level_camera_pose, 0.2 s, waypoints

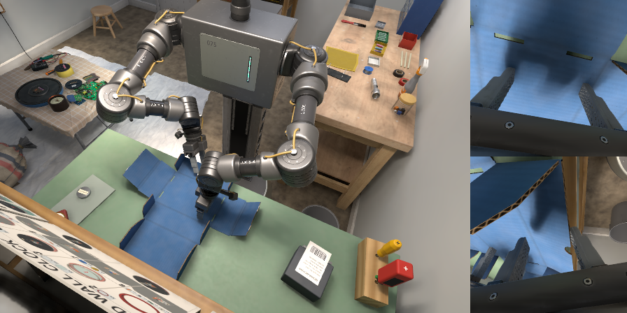R -100 890 625, 18 86 -47, 38 38 84, 57. L -63 906 455, -12 99 5, -40 0 -91, 90. Base. Camera 922, 4 79 61, 100 -5 0
R475722406518586453538538584057 L484727364488599505460500409090 B500500500

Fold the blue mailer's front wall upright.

R474718404515588456538536585054 L484728364487599505460500408090
